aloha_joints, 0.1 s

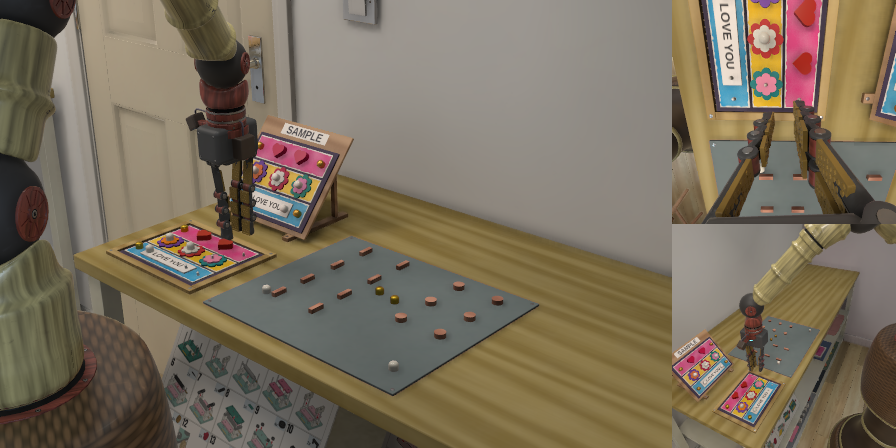R joints -55 32 28 77 1 42 115, 401 542 73, 0 1 -100, 87 50 1, 23. Torso joints 253. Base. Camera 83 -966 716, 29 87 -39, 95 -32 -3
[-0.968, 0.553, 0.492, 1.341, 0.009, 0.736, 2.007, 0.18, 0.253, 0.000, 0.000, 0.000]

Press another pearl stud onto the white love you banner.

[-0.914, 0.471, 0.536, 1.440, -0.002, 0.681, 1.917, 0.18, 0.253, 0.000, 0.000, 0.000]
